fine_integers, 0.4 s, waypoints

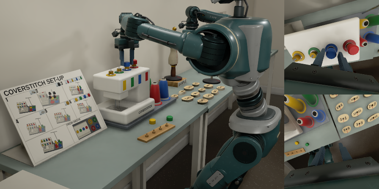R 361 -323 299, 1 0 -100, -18 -98 0, 46. L 557 -5 276, 1 0 -100, -43 -90 0, 41. Base. Camera -335 1295 599, 50 -81 -30, -85 -53 0
36090,-32276,29933,-31277,2784,-172,4574,55724,-509,27595,-30598,6952,-77,4146,0,0,0

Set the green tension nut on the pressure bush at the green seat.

36082,-32274,29938,-31278,2783,-173,4573,55764,-481,27920,-30573,7010,-86,4597,-3,6,1
